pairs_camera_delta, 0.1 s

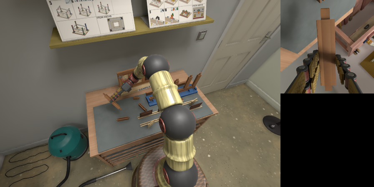R -215 46 925, -72 69 10, 11 26 -96, 35. Camera 945, 0 -61 -79

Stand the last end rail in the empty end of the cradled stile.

position x=+37 y=+4 z=-7 rotation rx=-0.1 ry=-1.9 rz=+12.2 grip=-35
